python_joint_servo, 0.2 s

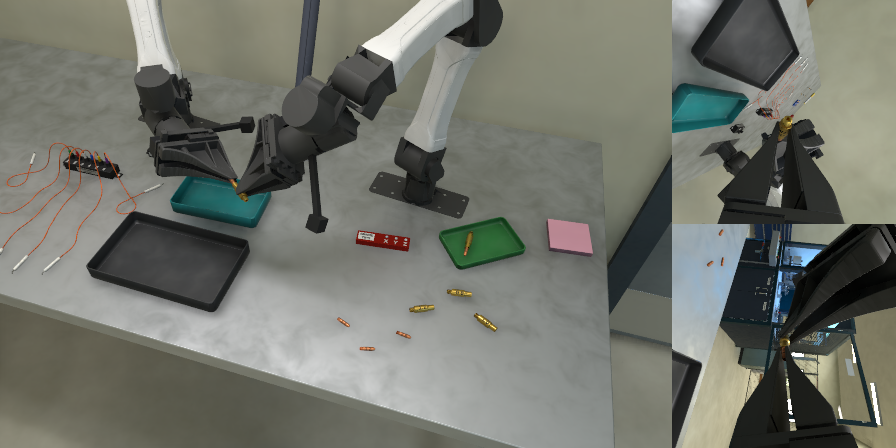R joints 40 1 142 -51 72 73, 340 53 185, 53 85 -4, -22 19 96, 5. L joints 21 -19 125 27 48 -97, 364 94 189, 26 -82 -51, 54 -31 78, 11. Camera 861 480 763, -62 -29 -73, -42 91 0
right.servo_j([0.692, 0.020, 2.483, -0.884, 1.254, 1.267])
right.gripper.move(0.005)
left.servo_j([0.375, -0.331, 2.190, 0.467, 0.846, -1.693])
left.gripper.move(0.011)

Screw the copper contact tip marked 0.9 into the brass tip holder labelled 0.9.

right.servo_j([0.685, 0.072, 2.511, -0.973, 1.244, 1.620])
right.gripper.move(0.002)
left.gripper.move(0.006)
